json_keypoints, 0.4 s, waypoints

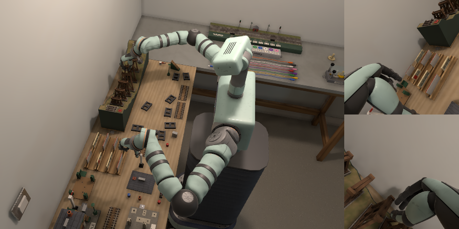R 597 -314 178, 0 0 -100, 100 0 0, 11, tips 13 27 104, 17 51 105, 4 51 105. L 431 260 232, 0 0 -100, -97 26 0, 50, tips 13 4 104, 13 -82 105, 5 -36 62. Base. Camera 189 984 1394, 6 -64 -76, -98 -17 7
{"right": {"points": [597.3, -313.7, 298.1, 581.8, -314.1, 178.1, 612.6, -314.2, 178.1], "thumb": [12.7, 27.4, 104.2], "index": [17.4, 51.1, 105.2], "middle": [3.7, 50.7, 105.3]}, "left": {"points": [430.8, 259.7, 352.0, 397.2, 269.0, 232.0, 464.7, 250.9, 232.0], "thumb": [12.6, 3.6, 104.5], "index": [13.1, -81.6, 105.5], "middle": [5.5, -36.4, 62.2]}, "base": [0.0, 0.0, 0.000]}

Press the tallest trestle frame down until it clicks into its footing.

{"right": {"points": [596.5, -300.5, 280.2, 581.4, -300.3, 160.2, 612.3, -300.4, 160.3], "thumb": [13.2, 27.0, 105.0], "index": [17.3, 51.3, 105.2], "middle": [3.7, 50.6, 105.3]}, "left": {"points": [430.6, 259.9, 352.0, 396.6, 269.2, 232.0, 464.6, 251.0, 232.0], "thumb": [12.7, 4.2, 104.4], "index": [13.0, -81.6, 105.5], "middle": [5.5, -36.4, 62.3]}, "base": [0.1, -0.1, 0.000]}
